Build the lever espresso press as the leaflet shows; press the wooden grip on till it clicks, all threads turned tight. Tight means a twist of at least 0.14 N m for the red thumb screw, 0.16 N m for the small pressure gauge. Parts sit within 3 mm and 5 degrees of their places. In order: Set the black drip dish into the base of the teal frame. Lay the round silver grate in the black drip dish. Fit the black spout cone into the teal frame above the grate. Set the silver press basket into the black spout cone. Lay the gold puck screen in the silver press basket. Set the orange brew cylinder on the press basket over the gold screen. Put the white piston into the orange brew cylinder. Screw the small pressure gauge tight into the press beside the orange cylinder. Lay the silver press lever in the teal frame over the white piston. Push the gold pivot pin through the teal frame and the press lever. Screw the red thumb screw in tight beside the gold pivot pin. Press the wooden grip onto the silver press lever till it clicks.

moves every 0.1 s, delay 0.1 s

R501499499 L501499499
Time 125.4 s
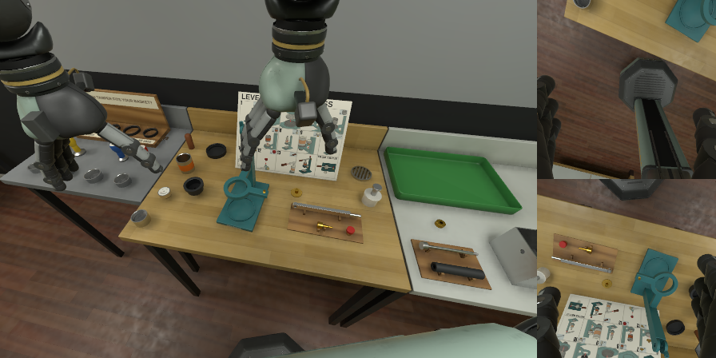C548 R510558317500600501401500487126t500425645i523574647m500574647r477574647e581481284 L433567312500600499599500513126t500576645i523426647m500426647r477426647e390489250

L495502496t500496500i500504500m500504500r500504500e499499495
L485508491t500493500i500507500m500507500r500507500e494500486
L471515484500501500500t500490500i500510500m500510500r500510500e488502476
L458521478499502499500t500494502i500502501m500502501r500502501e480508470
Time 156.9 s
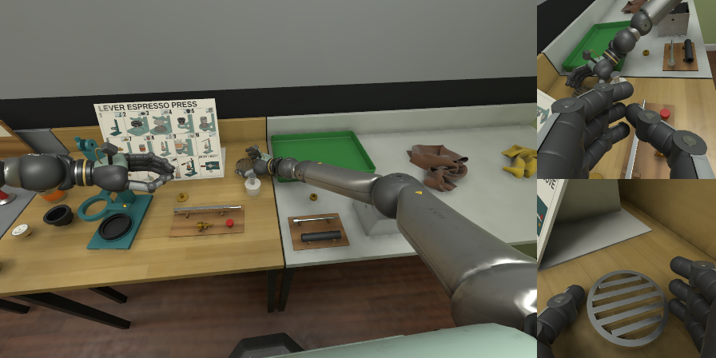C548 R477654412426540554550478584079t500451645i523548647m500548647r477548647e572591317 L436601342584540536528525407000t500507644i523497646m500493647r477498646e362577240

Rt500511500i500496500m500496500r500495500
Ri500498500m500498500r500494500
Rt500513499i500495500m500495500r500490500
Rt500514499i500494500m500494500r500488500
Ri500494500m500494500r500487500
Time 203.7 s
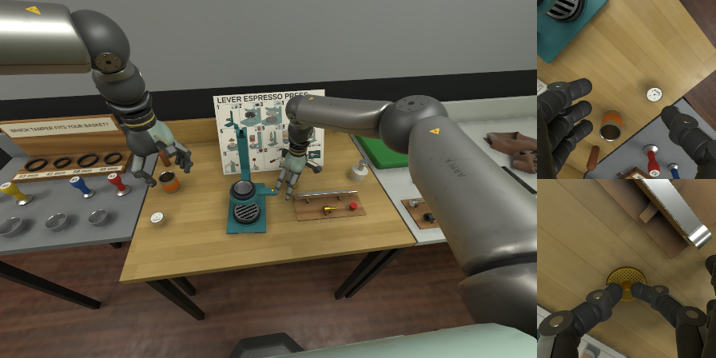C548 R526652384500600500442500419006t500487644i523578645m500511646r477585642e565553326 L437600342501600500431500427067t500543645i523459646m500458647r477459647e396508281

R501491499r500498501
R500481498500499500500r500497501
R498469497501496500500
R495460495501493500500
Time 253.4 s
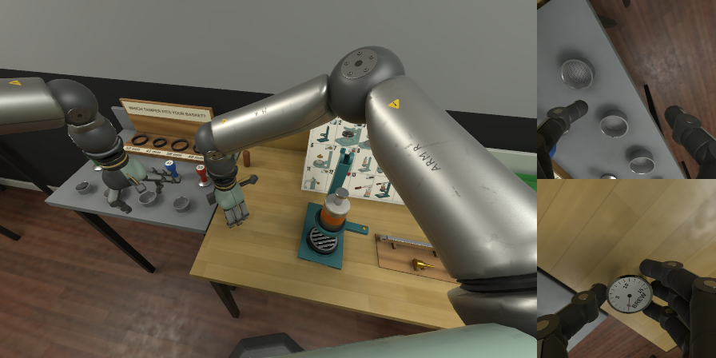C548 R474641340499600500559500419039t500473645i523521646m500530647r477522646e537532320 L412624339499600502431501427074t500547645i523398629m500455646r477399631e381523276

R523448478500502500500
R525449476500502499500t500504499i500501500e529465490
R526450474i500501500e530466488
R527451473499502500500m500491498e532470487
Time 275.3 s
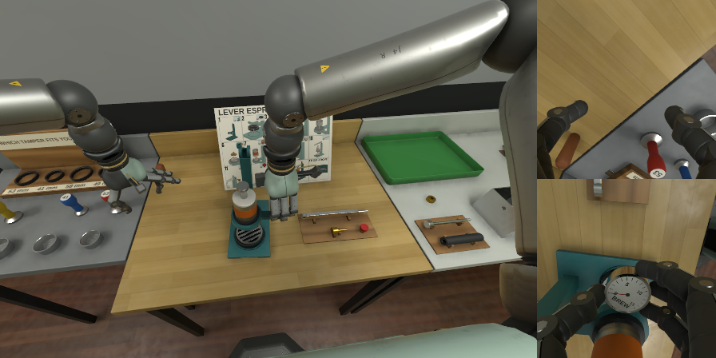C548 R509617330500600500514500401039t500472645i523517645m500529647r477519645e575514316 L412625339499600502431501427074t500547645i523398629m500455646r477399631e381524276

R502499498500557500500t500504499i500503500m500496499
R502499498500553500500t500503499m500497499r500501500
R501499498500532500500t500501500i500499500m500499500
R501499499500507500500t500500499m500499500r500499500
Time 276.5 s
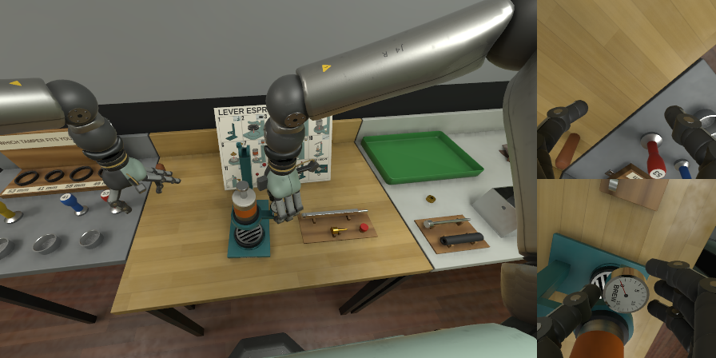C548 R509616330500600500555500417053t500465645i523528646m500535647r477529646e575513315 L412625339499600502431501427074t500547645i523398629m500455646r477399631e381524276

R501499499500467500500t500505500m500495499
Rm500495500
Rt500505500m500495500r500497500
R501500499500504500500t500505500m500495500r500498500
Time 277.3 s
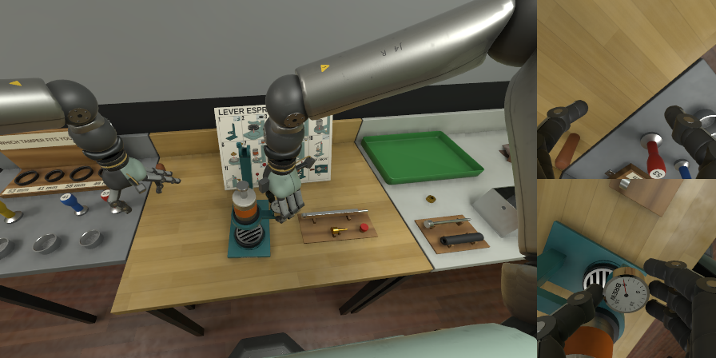C548 R509616330500600500553500415041t500470645i523524646m500529646r477525646e575511315 L412625339499600502431501427074t500547645i523398629m500455646r477399631e381523276

R501500498500556500500
R501499498500555499500t500515496i500494499m500488498r500494499e501509504
R501499497500556499500t500511497i500499500m500491498r500496499
R500499498501552500500t500507498m500493499r500497499
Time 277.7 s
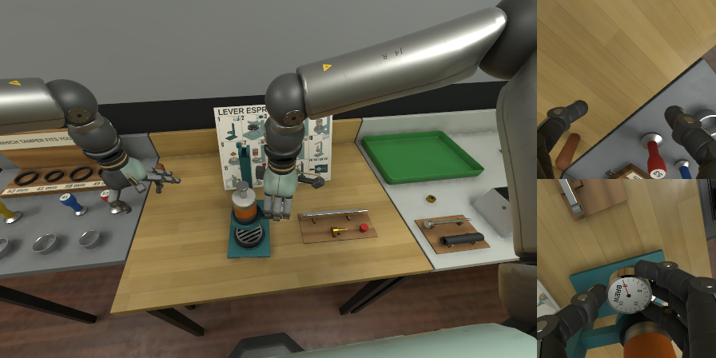C548 R509616330500600500473500404038t500473644i523516645m500529647r477521646e576516316 L412624339499600502431501427074t500547645i523398629m500455646r477399631e381523276

R500499498501533500500t500503500m500498500r500499500
R500499499500507500500t500500499i500501500m500501500r500501500
R500500499500478500500e496494499
R500500499500456500500t500500499i500502500m500501500r500502500
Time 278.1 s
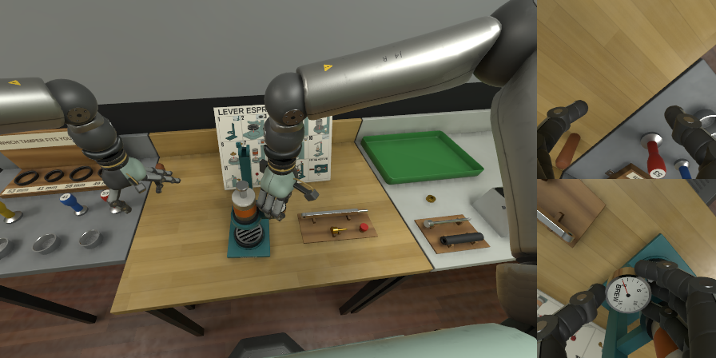C548 R509616330500600500443500418041t500472644i523517645m500530647r477521646e577519318 L412624339499600502431501427074t500547645i523398629m500455646r477399631e380523276

R500499499500447501500t500499500i500502500m500501500
R501499498500446501500t500498500i500504500m500503500r500503500e496491496
R501499498500445501500t500494501i500510501m500506500r500509501
R501499499500444500500t500493501i500512502m500504500r500510501
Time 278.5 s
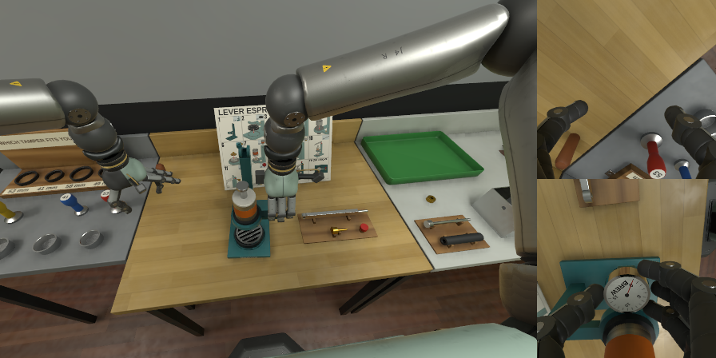C548 R509617330500600500518500402045t500469644i523520645m500532647r477524646e576515316 L412625339499600502431501427074t500547645i523398629m500455646r477399631e381524276

R501499499501445500500t500493501i500511502m500502500e494490496
R501499499501448501500t500501500i500500501m500498500r500497500
R502499499500469500500t500505500m500495500
R501500499500489500500t500505500m500495500
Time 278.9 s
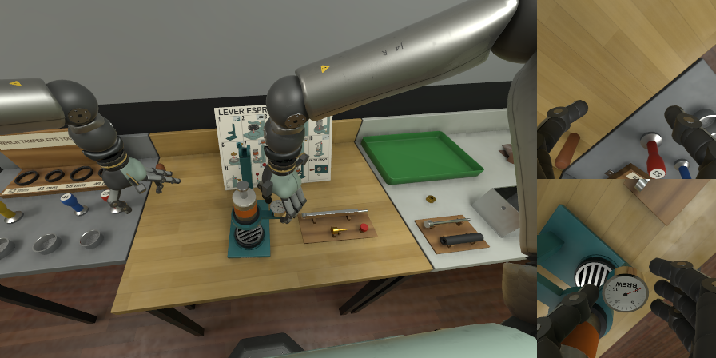C548 R509617330500600501581501441052t500465645i523529647m500534647r477530647e574510314 L412625339499600502431501427074t500547645i523398629m500455646r477399631e381524276

Rt500505500m500495500
Rt500505500m500495500
Rt500501500m500499500
Rt500505498i500497499m500498499r500497499
R502499499500504500500t500512496i500493498m500495498r500494498
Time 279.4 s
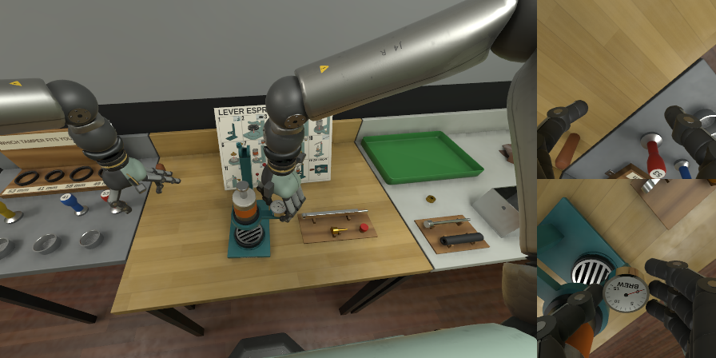C548 R509617330500600501583500444042t500469645i523526647m500529647r477526647e574510314 L412625339499600502431501427074t500547645i523398629m500455646r477399631e381524276

R502499499500523500500t500519494i500490498m500491498r500490498
R502499499500543500500i500492498e502507503
R502499498500554500500t500517495i500494499m500490498r500494499
R503499498500557500500t500514496i500497499m500491498r500497499
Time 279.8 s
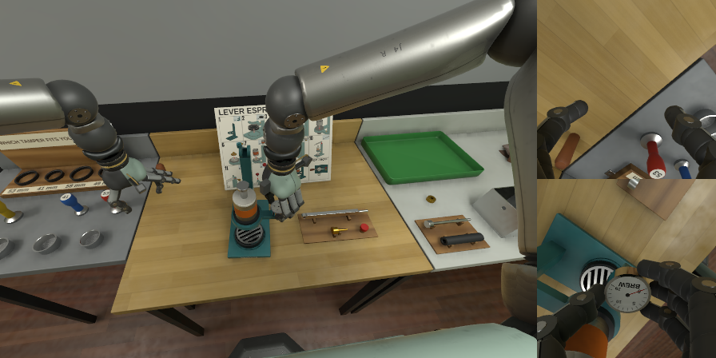C548 R509617330500600501561501421038t500473644i523518645m500529646r477519645e575512315 L412625339499600502431501427074t500547645i523398629m500455646r477399631e381523276

R502499498500556500500t500511498i500500501m500492499r500499500
R502499498500556500500t500508498i500502501m500494499r500500501e502509504
R502499498500557500500t500506499i500502501m500495499r500501500
R501499498500553499500t500503499m500496499
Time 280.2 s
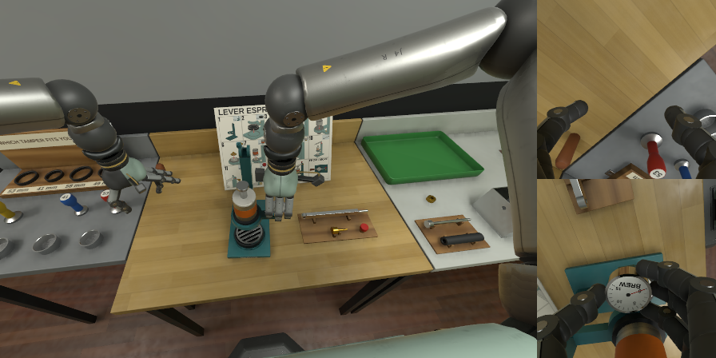C548 R509617330500600501483501401039t500473644i523518645m500529647r477520646e577516317 L412624339499600502431501427074t500547645i523398629m500455646r477399631e381523276

R501499498500533499500t500501500i500499500m500498500
R501499498500507500500t500500499m500499500
R501499499500478501500t500500499i500500499m500501500
R501499499500456501500t500499500i500501500r500501500e496490496
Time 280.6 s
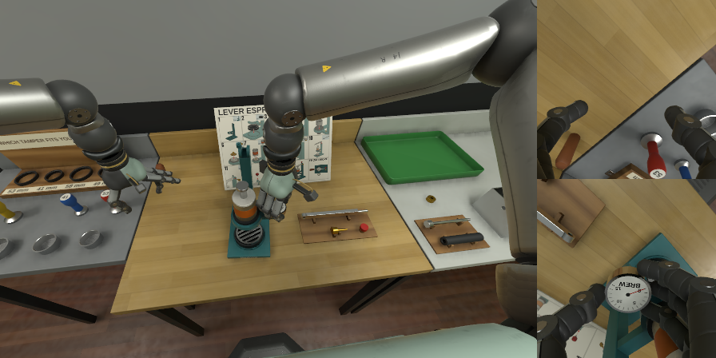C548 R509617330500600500440501420041t500471645i523519646m500530647r477520645e577519318 L412625339499600502431501427074t500547645i523398629m500455646r477399631e381523276

R501499499500446500500i500502500m500501500
R501499498500445500500t500497500i500504500m500503500r500504500
R501499499500445501500t500493500i500510501m500506500r500511501
R501500499500444501500t500492500i500512501m500505500r500511501e495491496
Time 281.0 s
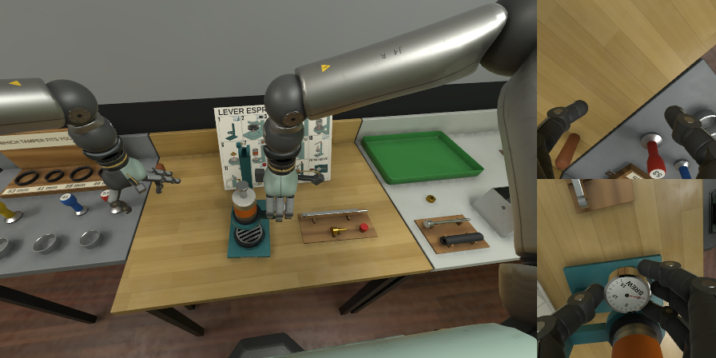C548 R509616330500600500507500400044t500470645i523520645m500531647r477522645e576514316 L412624339499600502431501427074t500547645i523398629m500455646r477399631e381523276

R501500499500445500500t500495500i500510501m500503500r500509501
R501499498500448500500t500502501i500499501m500497500r500498501
R501499499500468501500t500505500m500495500
Ri500495500m500495500r500495500
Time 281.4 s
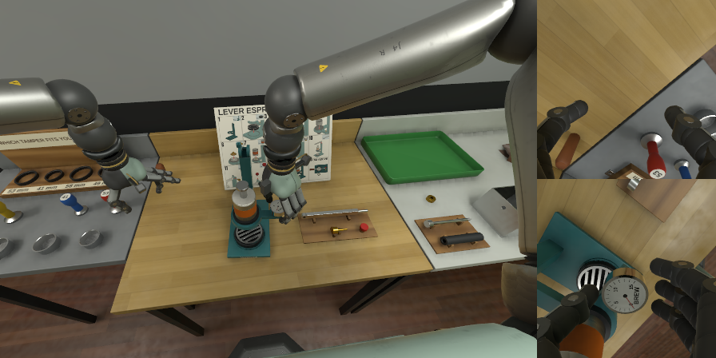C548 R509616330501600500577500436053t500464645i523531647m500535647r477532647e574510314 L412624339499600502431501427074t500547645i523398629m500455646r477399631e381523276

Rt500505500m500495500r500496500
R501499499500504500500t500505500m500495500
R501499499500522500500t500501500m500499500r500499500
R501499499500543499500t500505499i500497499m500498499r500498499e501507504
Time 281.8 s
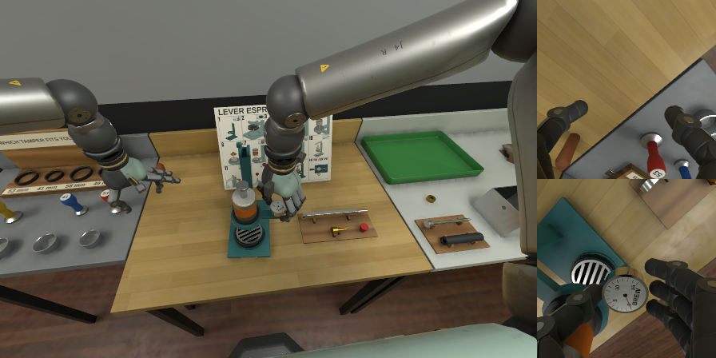C548 R509616330500600500582500443043t500469645i523526647m500529647r477526647e574510314 L412624339499600502431501427074t500547645i523398629m500455646r477399631e381523276

R501499499500554499500t500512497i500493498m500495498r500494498
R501499499501555499500t500519494i500490497m500491497r500491497
R501500498500557500500t500517495i500492498m500491498e503510504
R502499498500556500500i500494499m500489498r500494499
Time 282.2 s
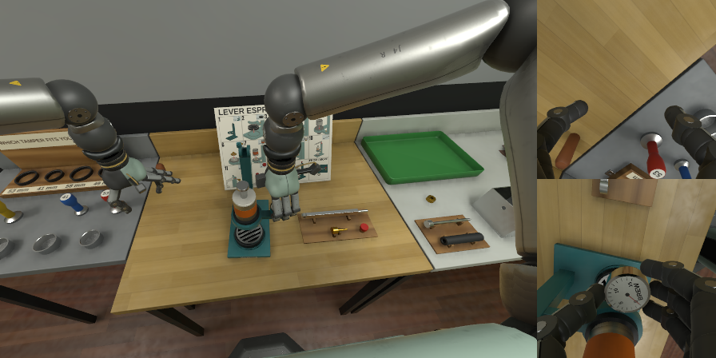C548 R509616330501600500524500403039t500472644i523520645m500529646r477521645e575514316 L412624339499600502431501427074t500547645i523398629m500455646r477399631e381523276

R501499497500555500500t500512497i500498500r500496500
R501499498500552499500t500508498i500499500m500493499r500498500
R501499498500532500500t500503500i500501500m500498500r500499500
R501500498501508500500t500500499m500501500r500501500
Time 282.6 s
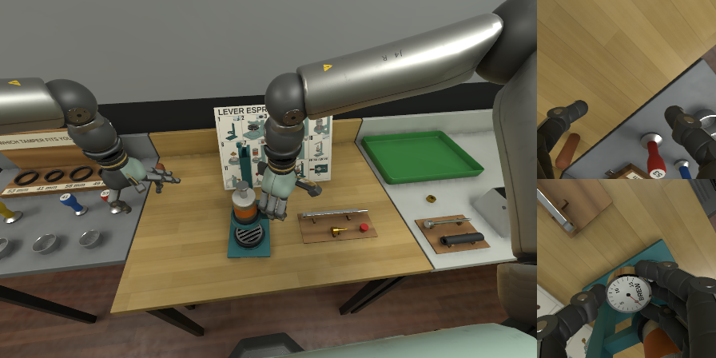C548 R509616330500600500446500416038t500473644i523517645m500529646r477519645e577518318 L412624339499600502431501427074t500547645i523398629m500455646r477399631e381523276

R501500499500479500500t500500499i500501500e496494499
R501500499500456500500t500500499i500502500m500501500r500502500
R500499499500447501500t500499500m500501500
R501499498500445501500t500497500i500504500m500503500r500504499e495491496
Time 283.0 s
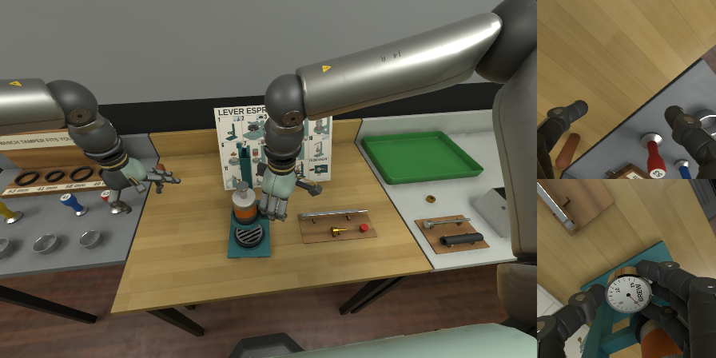C548 R509617330500600500467500406042t500471644i523518645m500531646r477521645e577517317 L412625339499600502431501427074t500547645i523398629m500455646r477399631e381524276

R501499499500444501500t500494501i500509501m500506500r500509500
R501499499500445500500t500493501i500512502m500504500r500510501
R501499499500444500500i500510501r500508501e493490496
R501499499500449501500t500502500i500499501m500498500r500499501
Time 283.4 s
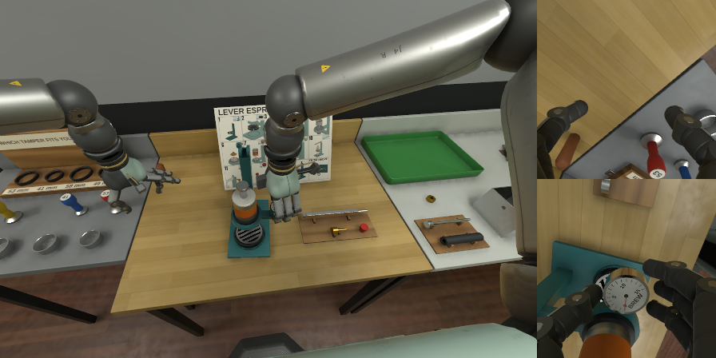C548 R509617330500600500547500412051t500466645i523526646m500535646r477528645e575513316 L412625339499600502431501427074t500547645i523398629m500455646r477399631e381524276

R501499499500467501500t500505500m500495500
Ri500496500
Rt500505500i500498500m500495500r500497500
Rt500505500m500495500
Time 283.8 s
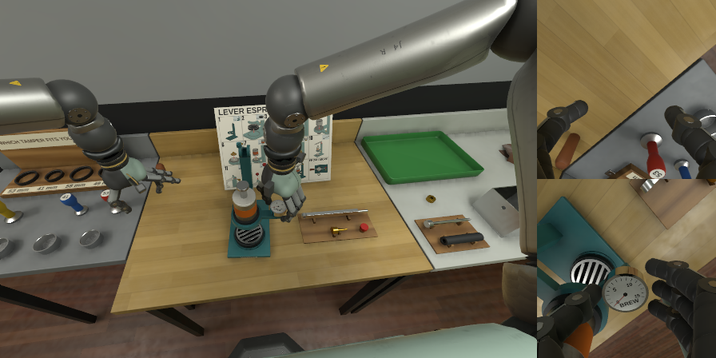C548 R509616330500600500583500444046t500468645i523526646m500532647r477528646e574510314 L412624339499600502431501427074t500547645i523398629m500455646r477399631e381523276

Rt500499500m500495500r500498500
Rt500503499i500499500m500499500r500499500
R502500498501504500500t500510497i500495499m500497499r500496499
R501500499501523500500t500518495i500492498m500493498r500493498
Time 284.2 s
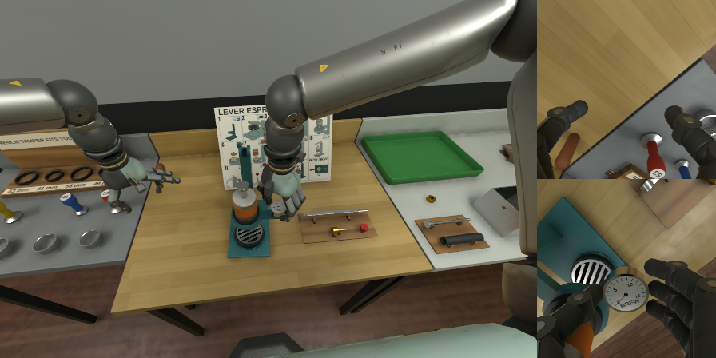C548 R509616330500600500583500444042t500469645i523525646m500528647r477526646e574510314 L412624339499600502431501427074t500547645i523398629m500455646r477399631e381523276

R501500499500543500500t500520494i500491498m500492498r500492498e502508504
R502499498499554500500i500493498m500490497r500493498
R503499497500555499500t500515496m500488498
R502499497500556499500t500512497i500499500m500491498r500498500
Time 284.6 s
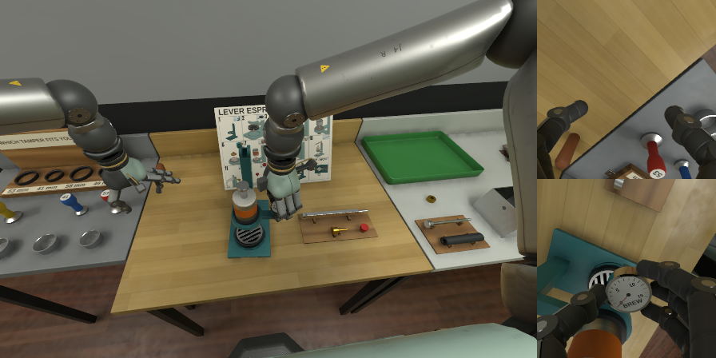C548 R509617330500600500543500410038t500473644i523518645m500529646r477520645e575513315 L412625339499600502431501427074t500547645i523398629m500455646r477399631e381523276

R502499497500556500500t500509498i500501501m500493499r500499501e502509504
R502499498500555500500t500508498i500503501m500494499r500500501
R501499498500551500500t500505499m500495499
R501499498500533500500t500502500i500500499m500498500
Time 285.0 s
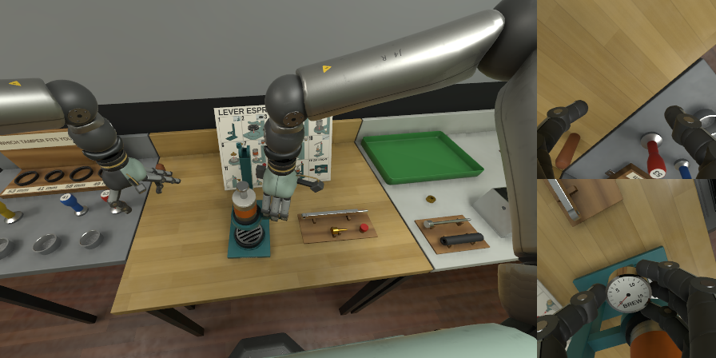C548 R509617330500600500463500407039t500473644i523518645m500530647r477520646e577517317 L412625339499600502431501427074t500547645i523398629m500455646r477399631e381524276

R501499498500508500500t500500499m500500499r500500499
R501499499500479500500t500500499m500501500
R501499499500456500500t500499499i500501500r500501499e494491497
R501499499500446500500t500499500m500501500r500502500
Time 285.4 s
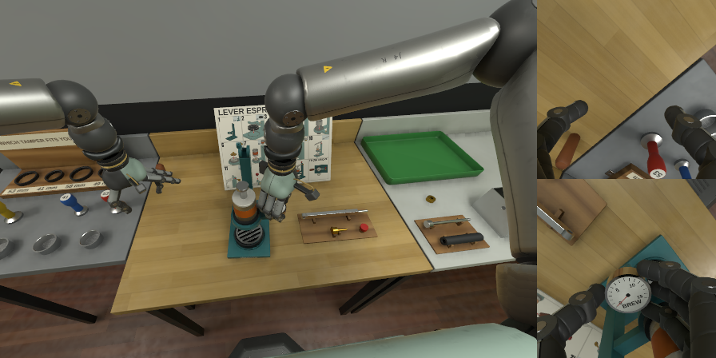C548 R509617330500600500449500414042t500471644i523518644m500530646r477521645e577519318 L412625339499600502431501427074t500547645i523398629m500455646r477399631e381524276

R501499498500444501500t500497500i500503500m500503500r500504500
R500500499500444501500t500493501i500509501m500506500r500511501e495491496
R501500499500444501500t500493501i500512502m500504500
R501499499500444500500t500495501i500511502m500502500r500508501
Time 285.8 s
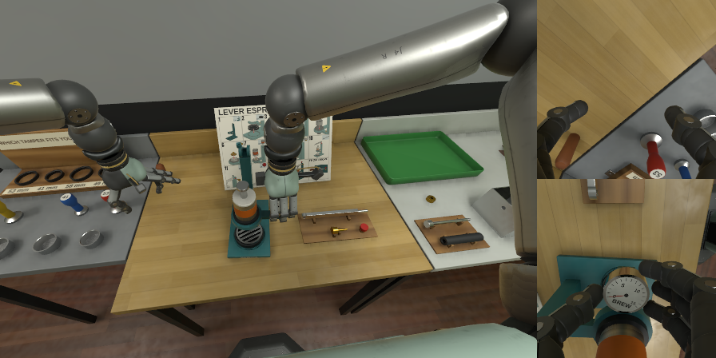C548 R509617330500600500527500404047t500468644i523522645m500533647r477525645e575514316 L412624339499600502431501427074t500547645i523398629m500455646r477399631e381524276

R501499498500449500500t500502500i500500501m500498500r500499501
R501499499500468501500t500505500m500495500r500496501e496493497
hold
Rt500505500m500495500r500496500
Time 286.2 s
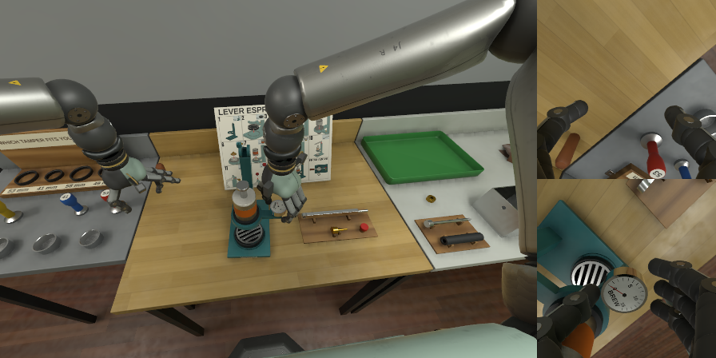C548 R509617330500600500582500443050t500466645i523528646m500534647r477530647e574510314 L412624339499600502431501427074t500547645i523398629m500455646r477399631e381523276

R501500499501504500500t500505500m500495500
R501499499501523500500t500500499i500499500m500495500
R501499499500543500500t500503499m500499500r500498500
R501499499500553500500t500510497i500495499m500497499r500495499
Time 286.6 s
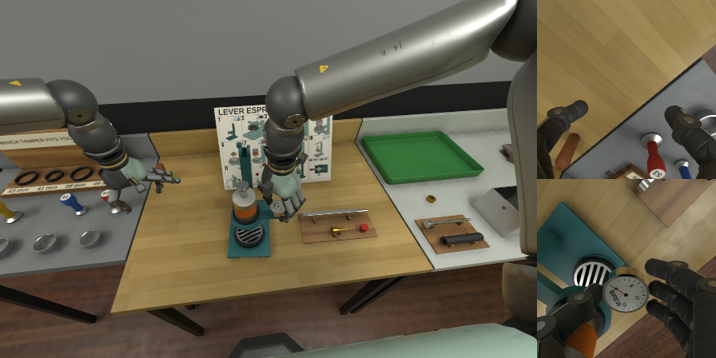C548 R509617330500600501574500433041t500469645i523526646m500528647r477526647e574510314 L412624339499600502431501427074t500547645i523398629m500455646r477399631e381523276

R502500499500555499500t500518495i500492498m500493498r500492498e502510505
R501500499500557499500t500519494i500491497m500491497r500491497
R501499498500555500500t500517495i500493498m500489497r500493498
R502499497500556500500t500513497i500497500e503510504
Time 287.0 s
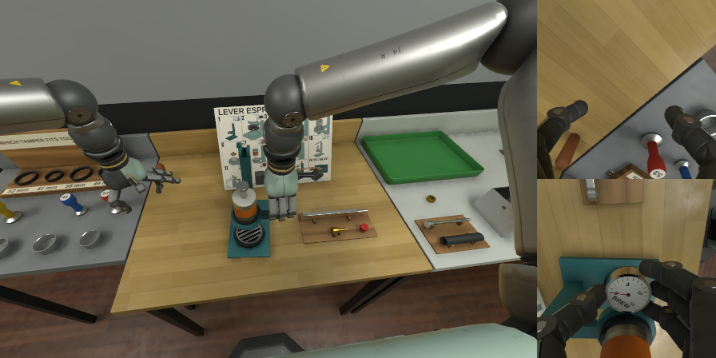C548 R509617330501600500503500400038t500473644i523519645m500529646r477520645e576515316 L412625339499600502431501427074t500547645i523398629m500455646r477399631e381523276

R501499497500552500500t500509498i500499501m500493499r500498500
R501499498500532500500t500503499i500501500m500498500r500499500
R501499498500508500500t500500499m500501500r500501500
R500500498500479500500
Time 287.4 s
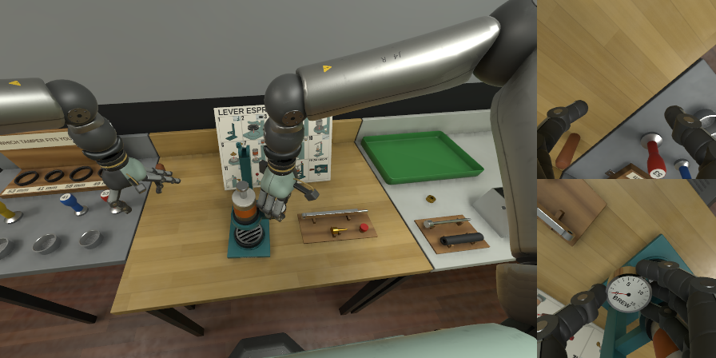C548 R509617330500600500439500421039t500473644i523518645m500530647r477520645e577519318 L412624339499600502431501427074t500547645i523398629m500455646r477399631e381523276

R500500498500456500500t500499500i500502500m500501500r500501500e495493498
R501499499500446500500i500502500m500501500r500502500
R501499499500444501500t500498500i500504500m500503500r500504500e495489496
R501499498500444501500t500494500i500509501m500506500r500510500
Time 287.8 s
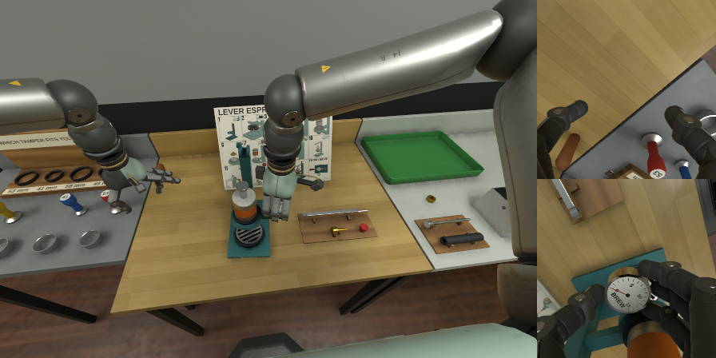C548 R509617330501600500487500401042t500471644i523520645m500531647r477521645e576516317 L412624339499600502431501427074t500547645i523398629m500455646r477399631e381523276

R501499498500444500500t500493500i500511501m500504500r500511501
R501499499500444500500t500493501i500510502m500502500r500508501
R500499500500449501500t500500501i500500501m500498500r500499501e495491496
R501500499500468501500t500504501m500495500
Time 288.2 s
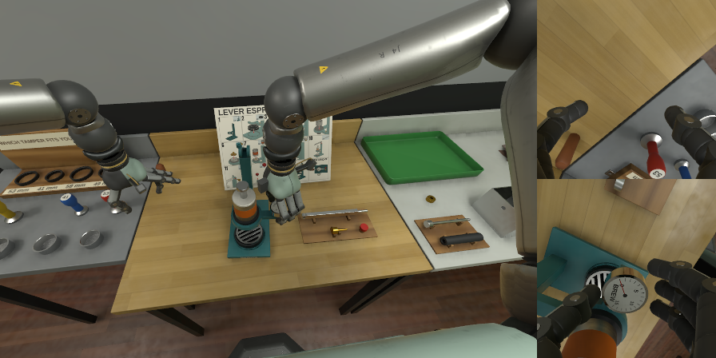C548 R509617330501600500564500423053t500465644i523530646m500535646r477531646e574512315 L412625339499600502431501427074t500547645i523398629m500455646r477399631e381524276

Rt500505500r500495500
R501499499500499500500t500505500i500497500m500495500r500496500
R501499499t500505500m500495500
Rt500505500m500495500
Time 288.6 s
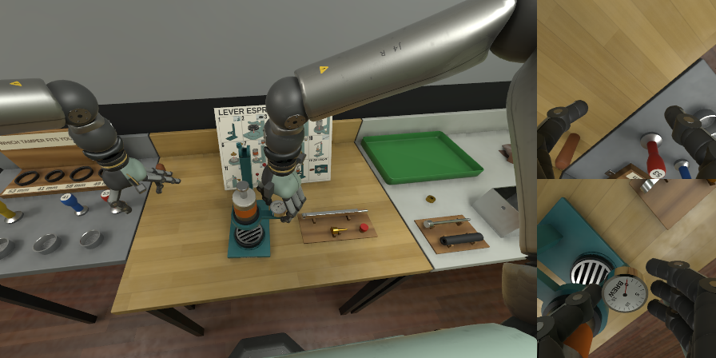C548 R509617330500600500583500444045t500468645i523527646m500531647r477527646e574510314 L412625339499600502431501427074t500547645i523398629m500455646r477399631e381524276

Rt500503499m500499500
R502499499500504500500t500509497i500497499m500497499r500496499
R502500499500523500500t500516495i500493498m500493498r500493498
R502500499500543500500t500518494i500492498m500492498r500492498
